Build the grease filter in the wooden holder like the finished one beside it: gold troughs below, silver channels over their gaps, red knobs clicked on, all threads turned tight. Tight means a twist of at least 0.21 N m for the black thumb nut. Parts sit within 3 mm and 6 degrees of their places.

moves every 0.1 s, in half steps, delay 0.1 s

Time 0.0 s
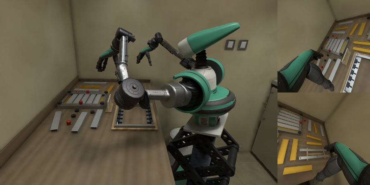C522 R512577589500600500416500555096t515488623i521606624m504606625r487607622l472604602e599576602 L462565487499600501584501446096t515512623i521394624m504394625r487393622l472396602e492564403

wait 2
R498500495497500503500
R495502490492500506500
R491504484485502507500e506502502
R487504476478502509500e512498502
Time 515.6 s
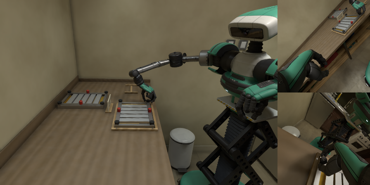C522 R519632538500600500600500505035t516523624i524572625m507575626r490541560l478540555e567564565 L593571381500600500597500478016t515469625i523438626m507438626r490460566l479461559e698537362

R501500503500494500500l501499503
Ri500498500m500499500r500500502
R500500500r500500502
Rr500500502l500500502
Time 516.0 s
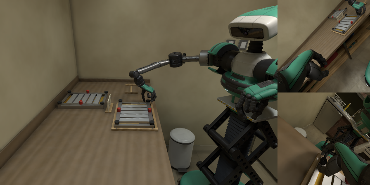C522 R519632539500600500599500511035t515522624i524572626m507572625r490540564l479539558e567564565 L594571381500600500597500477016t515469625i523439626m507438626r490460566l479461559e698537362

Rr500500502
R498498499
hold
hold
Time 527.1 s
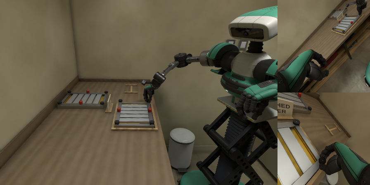C522 R519632538500600500468500595018t512529624i525562625m506563625r489542556l478542551e579570580 L594571381500600500597500477016t515469625i523439626m507438626r490460566l479461559e698537362

Rt509527490
hold
Rt508521493i497490496m500492496
R498498506502498501500t502507498i499496499m500497499
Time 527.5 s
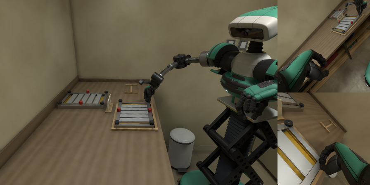C522 R519632538500600500471500596018t511529624i524562625m506563625r489542556l478542551e579570579 L594571381500600500597500477016t515469625i523439626m507438626r490460566l479461559e698537362

Rt499500500i500501500m500501500
R500498506502496501500t500499500m500502500
R501498504502488501500t500499500i500502500m500503500
R501498504500452500500t500500499i500503500m500503500
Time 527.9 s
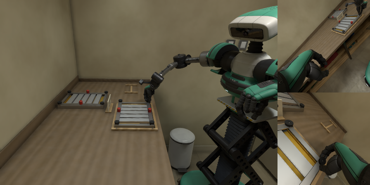C522 R519632538499600500469499595023t511525625i524563625m507564625r489542556l478542551e580569580 L593571381500600500597500477016t515469625i523439626m507438626r490460566l479461559e698537362

R501500503501414498500t500497499i500506500m500506500r500499501l500499501
R503498503502394501500t502496499i500507500m500506500r501497503l500500503
R504498501502390501500t503498500r500498506l501498505
R502498501500388500500r500499505l501499503
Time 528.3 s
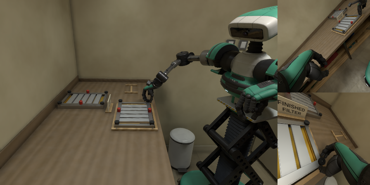C522 R519632539500600501421499562033t512522624i524569625m507570625r490540558l478541553e591563591 L593571381500600500597500477016t515469625i523439626m507438626r490460566l479461559e698537362

R501498498500388500500t502501501i499501501l501498505
R501498498499396502500r500500502
R503498499497404501500r500500502
R500498500498412499500r500500502l500500502
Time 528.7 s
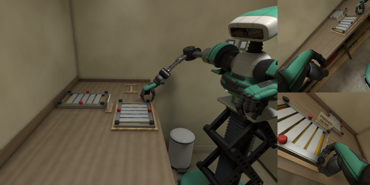C522 R520632539501600501401501483034t514522625i523571626m507571625r490540563l479539558e603555597 L594571381500600500597500477016t515469625i523439626m507438626r490460566l479461559e698537362

R497498501499422502500r500500502
R497498501499428502500r500500502
R499498502500428500500
R497498501500426500500
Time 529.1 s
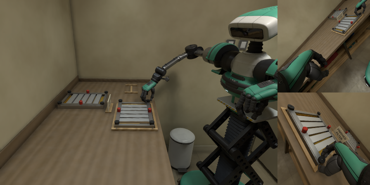C522 R519632539500600502420501440034t515522625i523571626m507571625r490540565l478539559e603555597 L593571381500600500597500477016t515469625i523439626m507438626r490460566l479461559e698537362

R498498499498426499500
R499498497497440501500
R501498496497466501500
R503500499
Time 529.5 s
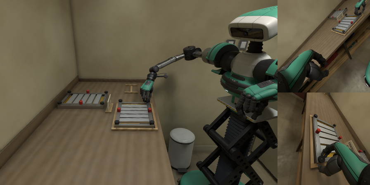C522 R519632539500600501454500411034t515522625i523571626m507571625r490540566l478539560e599558596 L593571381500600500597500477016t515469625i523439626m507438626r490460566l479461559e698537362

hold
hold
hold
R501500496500502500500t500503500i500496500m500498500
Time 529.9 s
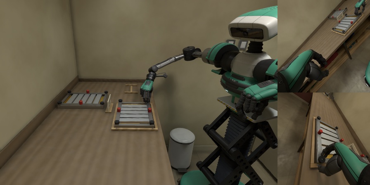C522 R519632539500600500456500410034t515522625i523571626m507571625r490540566l478539560e599558596 L594571381500600500597500477016t515469625i523439626m507438626r490460566l479461559e698537362

R504500493500504500500t500506500i500494500m500495500
R504500493500506500500i500494500
R503500499500510500500t500505500i500494500m500495501
R502500501500534500500t500505500i500493500m500495501
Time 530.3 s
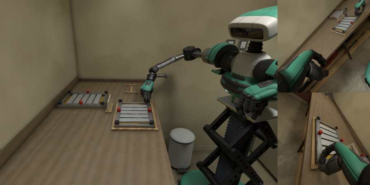C522 R520632538500600500453500412024t515527625i523565626m507567625r490540566l478539560e600557596 L593571381500600500597500477016t515469625i523439626m507438626r490460566l479461559e698537362

R502500501500556500500t501500500i500498500m500495500
R502500501500546500500t502506498i500496498m500497498
R500500500t503517495i498491497m499493496r500501498l501500498
Rt503526491i498487495m499488494r500500497
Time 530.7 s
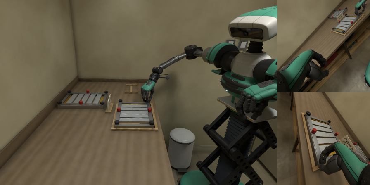C522 R520632538500600501430500429021t515529624i524563626m507566626r490540566l478539560e603555597 L594571381500600500597500477016t515469625i523439626m507438626r490460566l479461559e698537362

R499500502500502500500t503525491i498487495m499487494l501500497
R499498502t503525490i498487495r500500497
Rt502526490i497486495m499486494r500500497l501500497
R497498501500502500500
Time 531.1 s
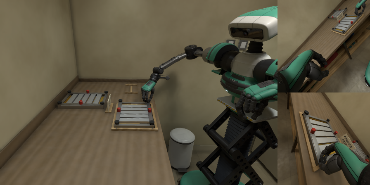C522 R520632538500600501429501430018t515531624i524562625m506565625r490540562l479539557e603555597 L593571381500600500597500477016t515469625i523439626m507438626r490460566l479461559e698537362

R499498504500524500500r500500497l500500498
R498500506500550500500l500500498
R496498505500552500500
R496498505500530500500i498486495r500501498l500501498
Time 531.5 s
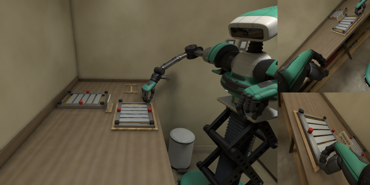C522 R520632538500600501416500446018t514531624i523562625m506565625r490540559l479539554e604554598 L594571381500600500597500477016t515469625i523439626m507438626r490460566l479461559e698537362

hold
hold
Rr500501499l500501499
R498498506502518501500
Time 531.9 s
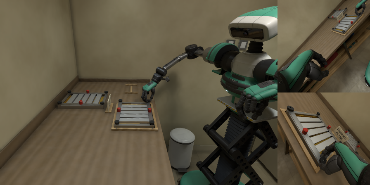C522 R520632537500600500412500453018t514531624i524562625m506565625r490541557l478540552e604554598 L594571381500600500597500477016t515469625i523439626m507438626r490460566l479461559e698537362

R498500506502546501500
R496500505500558500500r499501499l500501499
R496498505499538502500
hold
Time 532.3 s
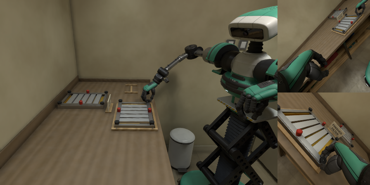C522 R520632537500600500402500479017t513531624i524561625m506565625r490542556l478542551e603555597 L594571381500600500597500477016t515469625i523439626m507438626r490460566l479461559e698537362

R497498508502504501500
hold
hold
R496500507500534500500t506526490i498488496r500501500
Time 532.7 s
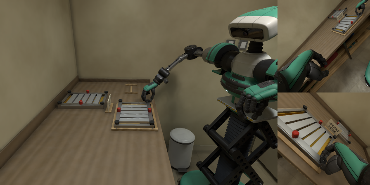C522 R520632537500600500402500481017t512531624i524561625m506565625r490542556l478542551e603555597 L594571381500600500597500477016t515469625i523439626m507438626r490460566l479461559e698537362

R496500507500562500500
R496498507500552500500
hold
hold
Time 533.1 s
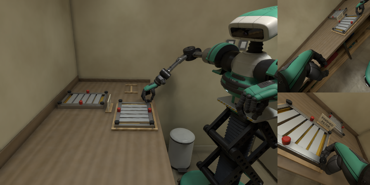C522 R520632537500600500400500510017t511530624i524560625m506565625r490543556l478542551e600558596 L594571381500600500597500477016t515469625i523439626m507438626r490460566l479461559e698537362

Rt509527490
R497498508502506501500
R496498507503522499500
R496500507503536499500
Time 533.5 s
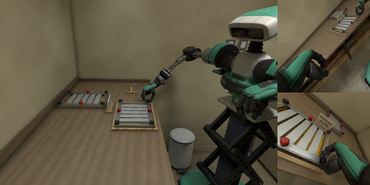C522 R519632537500600500401500513017t512530624i524560625m506565625r490543556l478542551e598559595 L594571381500600500597500477016t515469625i523438626m507438626r490460566l479461559e698537362

R496498507502530501500
Rt510527489m499485493
hold
R497498508500502500500
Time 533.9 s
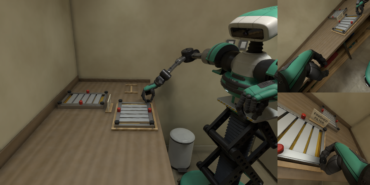C522 R519632537500600501404499527017t511530624i524559625m506565625r490543556l478542551e596561594 L594571381500600500597500477016t515469625i523439626m507438626r490460566l479461559e698537362

hold
Rt512528489
R497498508502506501500
R496498507500522500500
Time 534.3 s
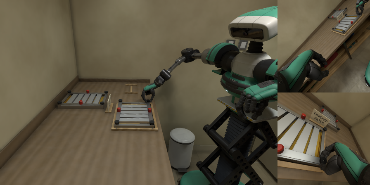C522 R519632537500600500404500527017t512530624i524559625m506565625r490543556l478542551e596561594 L594571381500600500597500477016t515469625i523439626m507438626r490460566l479461559e698537362

R496498507500536500500
R496498507500528500500
R496498507503514499500
R497498508
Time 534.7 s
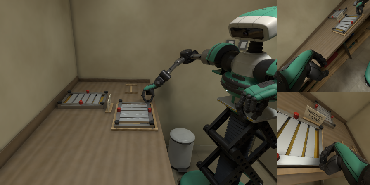C522 R519632537500600500410500543017t513530624i524558625m506565625r490543556l478542551e594563592 L594571381500600500597500477016t515469625i523439626m507438626r490460566l479461559e698537362

hold
R497498508500506500500
R496498507500522500500
R496500507502536501500
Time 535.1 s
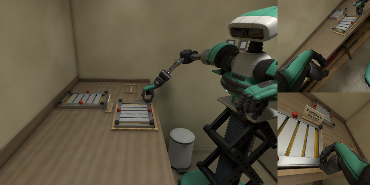C522 R519632537500600500411500545017t513530624i524558625m506565625r490543556l478542551e593564591 L594571381500600500597500477016t515469625i523438626m507438626r490460566l479461559e698537362

R496498507502530501500t512528489
hold
hold
hold
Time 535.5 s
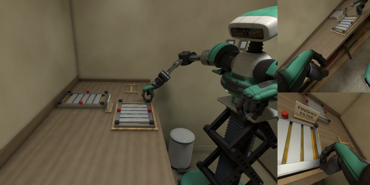C522 R519632537500600500418500557017t512529624i524558624m506565625r490543556l478542551e590566590 L593571381500600500597500477016t515469625i523439626m507438626r490460566l479461559e698537362

R495498509500526500500e483504488
R495500509500544500500
R496498507502536501500t514529489i498492497
R496498507503518499500
